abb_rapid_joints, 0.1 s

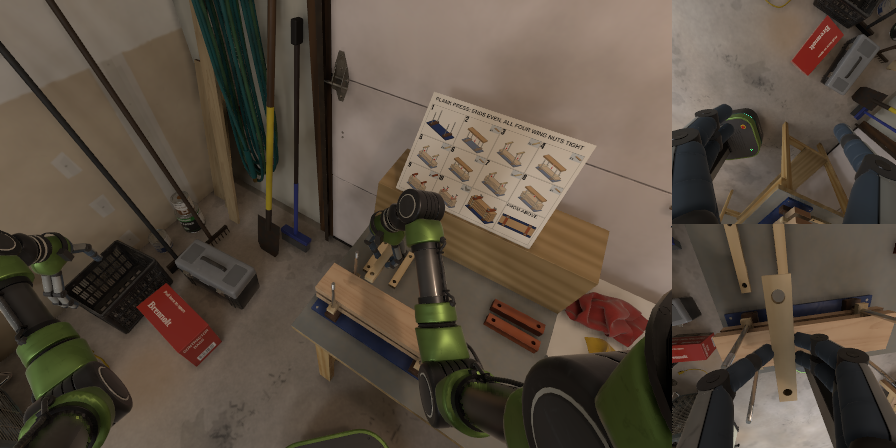R joints 6 10 103 28 -91 137, 539 -224 227, -10 -3 -99, -71 -69 9, 19, tips 0 -19 145, 12 17 146, -12 17 146. L joints 36 29 77 30 -80 131, 602 529 250, 0 0 -100, 96 -26 0, 112, tips 0 65 145, 12 -64 147, -12 -64 147. Torso joints 779. Base. Camera 109 -12 977, 60 -11 -79, -18 -98 0
T_ROB_R: MoveAbsJ [6.2,9.7,103.3,27.6,-90.7,136.6], vmax, fine, tool0;
T_ROB_R: g_MoveTo 18.8;
T_ROB_R: Set_thumb [0.0,-18.7,144.8];
T_ROB_R: Set_index [11.5,17.4,146.1];
T_ROB_R: Set_middle [-11.5,17.2,146.3];
T_ROB_L: MoveAbsJ [35.9,29.3,77.4,30.5,-80.3,130.8], vmax, fine, tool0;
T_ROB_L: g_MoveTo 111.8;
T_ROB_L: Set_thumb [0.0,65.2,145.3];
T_ROB_L: Set_index [11.5,-63.6,146.6];
T_ROB_L: Set_middle [-11.5,-63.7,146.6];
Set_torso [778.8];
Set_base [0.0,0.0,0.0];

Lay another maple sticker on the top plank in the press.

T_ROB_R: MoveAbsJ [-1.6,5.3,111.2,26.1,-86.0,142.0], vmax, fine, tool0;
T_ROB_R: g_MoveTo 4.1;
T_ROB_R: Set_thumb [0.0,-6.3,139.8];
T_ROB_R: Set_index [11.5,8.1,143.0];
T_ROB_R: Set_middle [-11.5,6.3,142.5];
T_ROB_L: g_MoveTo 111.7;
T_ROB_L: Set_thumb [0.0,65.0,145.4];
T_ROB_L: Set_middle [-11.5,-63.6,146.5];
Set_base [0.1,0.1,0.0];
